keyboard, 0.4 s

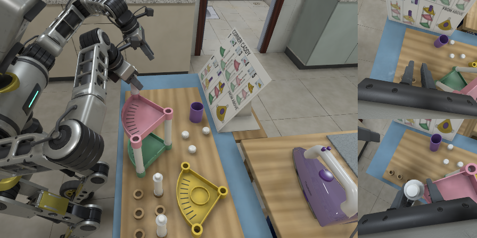R -132 478 626, 35 87 35, 71 0 -70, 44. L -91 470 795, 49 87 7, 15 0 -99, 18. Camera 726, 3 72 69, 100 -4 0

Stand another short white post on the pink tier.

R> a22 r49 s22
